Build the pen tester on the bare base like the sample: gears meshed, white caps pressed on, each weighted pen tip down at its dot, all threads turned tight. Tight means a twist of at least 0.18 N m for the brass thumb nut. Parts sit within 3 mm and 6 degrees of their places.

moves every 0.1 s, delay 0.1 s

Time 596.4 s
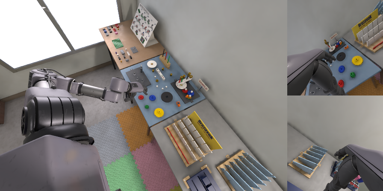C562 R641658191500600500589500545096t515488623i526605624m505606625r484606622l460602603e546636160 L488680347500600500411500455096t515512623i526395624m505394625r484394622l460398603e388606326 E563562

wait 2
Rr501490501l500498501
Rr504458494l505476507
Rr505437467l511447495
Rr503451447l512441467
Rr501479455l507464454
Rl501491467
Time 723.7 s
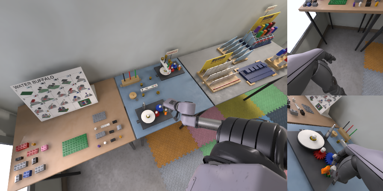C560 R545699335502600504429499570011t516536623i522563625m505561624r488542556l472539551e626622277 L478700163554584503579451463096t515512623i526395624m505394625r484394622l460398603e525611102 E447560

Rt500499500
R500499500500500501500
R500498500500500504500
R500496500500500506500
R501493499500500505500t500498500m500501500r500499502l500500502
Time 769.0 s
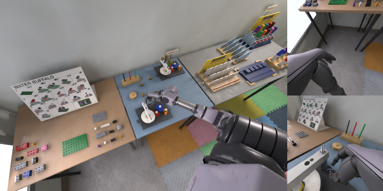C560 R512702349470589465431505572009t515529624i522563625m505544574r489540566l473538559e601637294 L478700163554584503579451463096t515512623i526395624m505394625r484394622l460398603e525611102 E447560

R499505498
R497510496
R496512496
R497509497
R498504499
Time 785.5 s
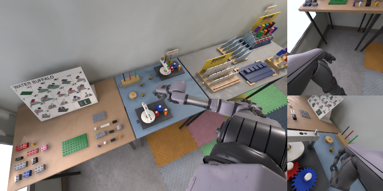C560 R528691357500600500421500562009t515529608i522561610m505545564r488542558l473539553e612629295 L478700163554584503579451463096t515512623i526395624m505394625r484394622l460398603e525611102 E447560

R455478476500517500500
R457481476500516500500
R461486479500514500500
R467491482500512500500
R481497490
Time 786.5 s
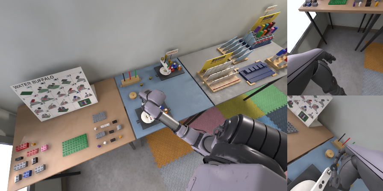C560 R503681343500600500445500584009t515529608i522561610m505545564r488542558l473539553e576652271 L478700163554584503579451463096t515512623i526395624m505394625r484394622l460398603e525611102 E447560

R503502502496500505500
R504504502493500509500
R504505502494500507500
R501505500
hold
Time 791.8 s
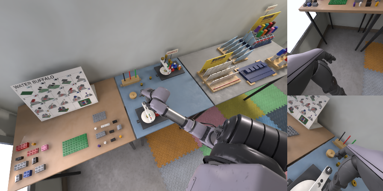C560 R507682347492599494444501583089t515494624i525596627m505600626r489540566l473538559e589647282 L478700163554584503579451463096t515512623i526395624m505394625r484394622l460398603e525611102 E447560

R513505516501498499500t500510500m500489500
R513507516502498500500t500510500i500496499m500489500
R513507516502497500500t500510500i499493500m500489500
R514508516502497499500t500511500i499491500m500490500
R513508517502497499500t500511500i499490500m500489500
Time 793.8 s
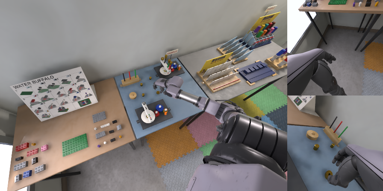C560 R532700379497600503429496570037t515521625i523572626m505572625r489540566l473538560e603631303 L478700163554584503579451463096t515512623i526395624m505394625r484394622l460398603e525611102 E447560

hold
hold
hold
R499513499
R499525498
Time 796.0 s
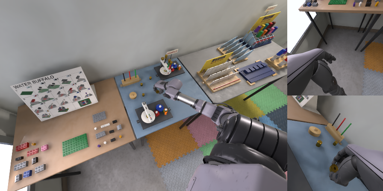C560 R530701376497600503428495570020t515530623i522565625m505565624r488540558l473538554e602633300 L478700163554584503579451463096t515512623i526395624m505394625r484394622l460398603e525611102 E447560

R473462468
R471466465r500501498l500501498
R470469463
R469472463t502516495i499491498m500493498r500501499l500501499
R467476461r500501500
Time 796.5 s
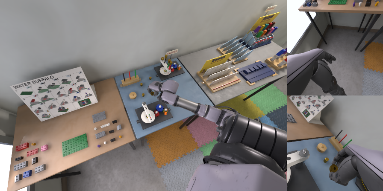C560 R516684358497600504429495570020t515530624i522565625m505565624r488542556l472540551e602637293 L478700163554584503579451463096t515512623i526395624m505394625r484394622l460398603e525611102 E447560

R467480461t502515496r500501500
R470486464t501514496i499491497m500493497
R476492471t501513496i499492497m500494497
R485497483t501512497i499493498m500495498
R494499494
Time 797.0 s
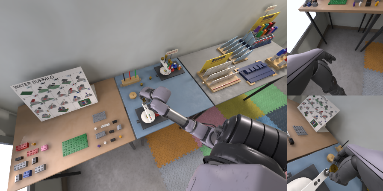C560 R503677342496600503429495570020t515529624i522565625m505565624r488543556l472540551e584650275 L478700163554584503579451463096t515512623i526395624m505394625r484394622l460398603e525611102 E447560

Rt501514496
hold
R501500500499500500500
R502501500
R504502501498500500500t502513496
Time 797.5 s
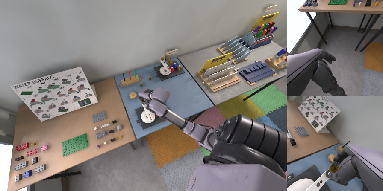C560 R503677342497600502428496570021t515530624i522565625m505565625r488543556l472540551e585650276 L478700163554584503579451463096t515512623i526395624m505394625r484394622l460398603e525611102 E447560

R503504501
R502504500
hold
R500501500
hold
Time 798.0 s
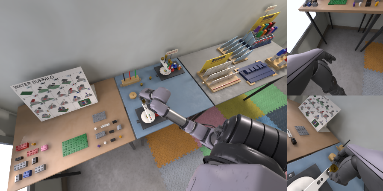C560 R504679342497600501428497570020t515530624i522565625m505565625r488543556l472540551e586649277 L478700163554584503579451463096t515512623i526395624m505394625r484394622l460398603e525611102 E447560

hold
R500502499501500500500
R499503499
R499505499
R499506500
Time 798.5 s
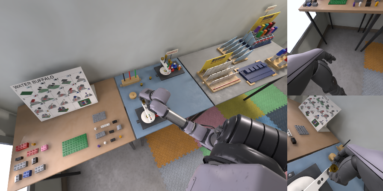C560 R504680342497600502428496570020t515530624i522565625m505565625r488543556l472540551e585650275 L478700163554584503579451463096t515512623i526395624m505394625r484394622l460398603e525611102 E447560

R500508500
R500508499
R500505500
hold
Rt501514496i499492498m500494498
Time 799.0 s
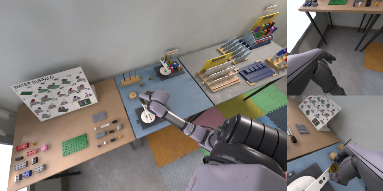C560 R504683342497600502428496570020t515529624i522565625m505565624r488543556l472540551e585650274 L478700163554584503579451463096t515512623i526395624m505394625r484394622l460398603e525611102 E447560

hold
R500501500500502500500
R500501500500513500500
R500501500499526500500
R500501500499541501500
R500501500498550501500
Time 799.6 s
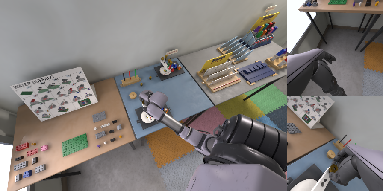C560 R504683342496600502455497589020t515529624i522565625m505564624r488543556l472540551e575653266 L478700163554584503579451463096t515512623i526395624m505394625r484394622l460398603e525611102 E447560

R500501500499546500500
R501501500499536499500t501510497i500494498m500496498
R501502501499521498500t501504499i500498499m500499499
R500502503498508497500t501500500i500501500m500501500
R501502505498502497500
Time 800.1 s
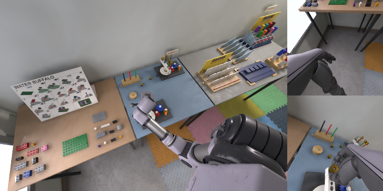C560 R503683343498600501506499600023t515527624i522565625m505565624r488543556l472540551e558654260 L478700163554584503579451463096t515512623i526395624m505394625r484394622l460398603e525611102 E447560

R500502508499500498500t500501500i500502501m500501501
R495501510500496499500t500501499i500502500m500502500
R490500512500492500500t500501499i500503500m500504500
R489500513500491500500t501500499i501506500m500506500r500499503l500499502
R491500514501491500500m500505501r500499505l500499504
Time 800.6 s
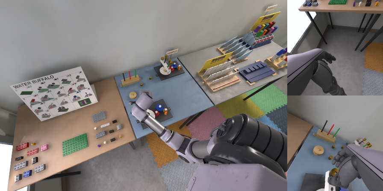C560 R501684346500600499498501600038t514517624i522569625m505569624r488543557l472540551e557654266 L478700163554584503579451463096t515512623i526395624m505394625r484394622l460398603e525611102 E447560

R496499515501490500500i500504500m500504501r500499505l500499504
R501499515501490501500t500508500r500499505l500499505
R506499513501490500500r500499505l500499504
R511500510501490500500t496509499r500499504l500499503
R513500505500490500500t495505499l500500502
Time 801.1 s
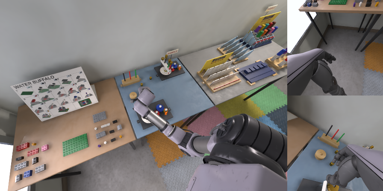C560 R500680353499600500483500598035t520524624i523573625m505573625r489541565l473538558e562650273 L477697165554584503579451462096t515512623i526395624m505394625r484394622l460398603e524608103 E447560

R515500499500490500500t493501499l500500501
R513501493500490499500t493496500
R509501488500490500500t495493501
R503501486500490500500t497490502
R499501485500490500500t499488502
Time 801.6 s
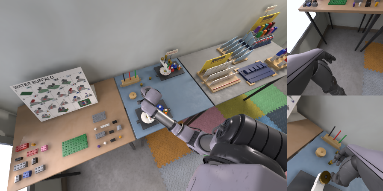C560 R505683350500600501466499594031t511527623i523573625m505573625r489540566l473538559e572653272 L478700163554584503579451463096t515512623i526395624m505394625r484394622l460398603e525611102 E447560

R494501485500490500500t501489502
R489501487500490501500t503492501
R486500492500490501500t504497501
R486500497500491500500t504500500
R486499502500491500500t503502500
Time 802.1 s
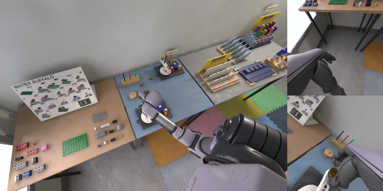C560 R500684345500600501451499587044t514514625i523573625m505573625r489540566l473538559e570653269 L478700163554584503579451463096t515512623i526395624m505394625r484394622l460398603e525611102 E447560

R487500505500491500500t502504499
R490499510500491500500t501505499
R494499512500491500500t500507499
R499499514500490500500t499509499
R504499514500490500500t496510499
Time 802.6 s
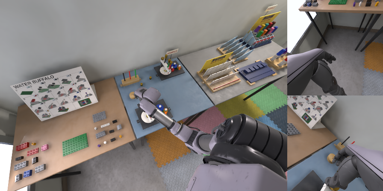C560 R495684348500600500437500578041t520517624i523573625m505573625r489540566l473538559e570653276 L478700163554584503579451463096t515512623i526395624m505394625r484394622l460398603e525611102 E447560

R510499511500491500500t494508499
R514499507501490500500t493504500
R516501501500490499500t492498500
R514502494500490499500t494494501
R511502489499490500500t496491501
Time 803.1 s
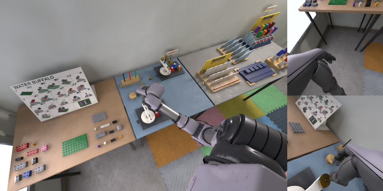C560 R500683351500600501425500567029t513530623i523573625m505573625r489540566l473538559e580649283 L478700163554584503579451463096t515512623i526395624m505394625r484394622l460398603e525611102 E447560

R507502485499490500500t499489502
R503502484499491500500t501489502
R497501483500491500500t503492501
R493501485500491501500t505495501
R489500489500491501500t505499500
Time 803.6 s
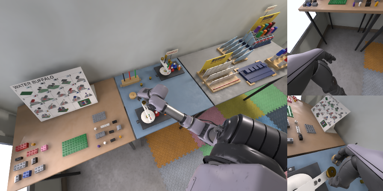C560 R501684343500600500415500553043t512515625i523573625m505573625r489540566l473538559e584649281 L478700163554584503579451463096t515512623i526395624m505394625r484394622l460398603e525611102 E447560

R487500495500491500500t504502500
R486500499500491500500t503504500
R487500503500491500500t501506500
R489499507500491500500t500508499
R493499511500491500500t499510499
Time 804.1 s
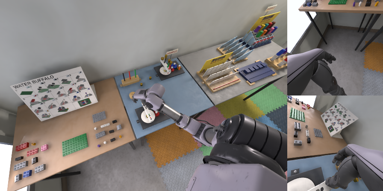C560 R495684342500600500408500539045t519513625i523573625m505573625r489540566l473538559e578649283 L478700163554584503579451463096t515512623i526395624m505394625r484394622l460398603e525611102 E447560

R497499514500490500500t496510499
R503499514500490500500t495507499
R509499513501491500500t493502500
R513501508500491499500t493497500
R515502502500490499500t494493501
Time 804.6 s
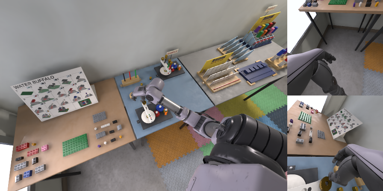C560 R495683348499600500403499524029t515530623i523573625m505573625r489540566l473538559e582646293 L478700163554584503579451463096t515512623i526395624m505394625r484394622l460398603e525611102 E447560

R515502496500490500500t496491501
R514502491500491500500t499489501
R511502487499491500500t501490501
R506501485499491500500t503493501
R500500485500491500500t504497501
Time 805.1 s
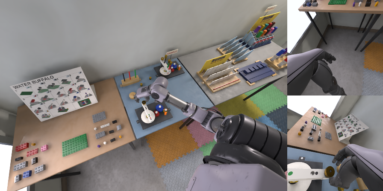C560 R501684343500600500400500507042t511516624i523573625m505573625r489540566l473538559e590641296 L478700163554584503579451463096t515512623i526395624m505394625r484394622l460398603e525611102 E447560

R496500486500491500500t504500500
R492500489500491500500t504502500
R489499492500491500500t503504500
R487500496499491500500t502506500
R486500500500491500500t500508500
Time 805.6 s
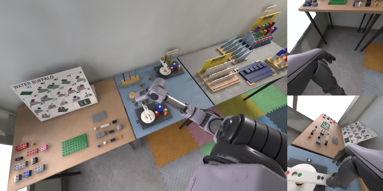C560 R497684338500600500400500491045t518513625i523573625m505573625r489540566l473538559e585644294 L478700163554584503579451463096t515512623i526395624m505394625r484394622l460398603e525611102 E447560

R488499506500491500500t498510499
R490499510500490500500t496510499
R495499514500490500500t494507499
R501499516501490500500t492502499
R508500513501490500500t493497500
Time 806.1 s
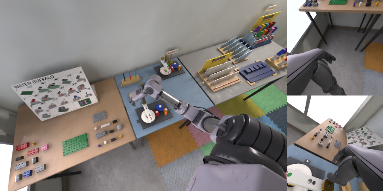C560 R493680343499600500403499475029t517529623i523573625m505573625r489540566l473538559e578640300 L477697165554584503579451462096t515512623i526395624m505394625r484394622l460398603e524608103 E447560

R512501509500490500500t495493501
R515501504500491499500t497491501
R516501500500491499500t499489502
R516502495500491500500t501489501
R516502491499492500500t503491501
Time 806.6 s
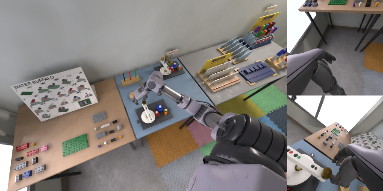C560 R499683343499600501409500459038t509520624i523573625m505573625r489540566l473538559e582640304 L478700163554584503579451463096t515512623i526395624m505394625r484394622l460398603e525611102 E447560

R515501490499495500500t505495501
R511500493t504499500
R506500501t502503500
R501499507t501504500
R499499507
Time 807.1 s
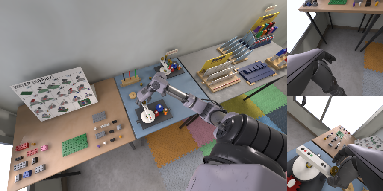C560 R504684342499600500411499455040t515518625i523573625m505573625r489540566l473538559e587637305 L478700163554584503579451463096t515512623i526395624m505394625r484394622l460398603e525611102 E447560

Rt500502500
hold
hold
R500499501501499499500t500502500i500498500m500498500
Rt500505500i500495500m500495500
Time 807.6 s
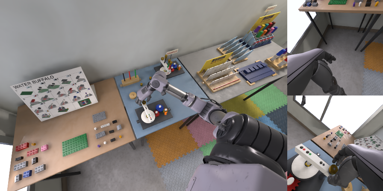C560 R504683343500600500411500454038t515520625i523573625m505573625r489540566l473538559e587637306 L478700163554584503579451463096t515512623i526395624m505394625r484394622l460398603e525611102 E447560

Rt500505500m500495500
R501500500500502500500t500505500i500495500m500495500
R501500500500513500500t500505500i500495500m500495500
R500500500500526500500t500505500
R500501499500541500500t500507498i500497499m500497499
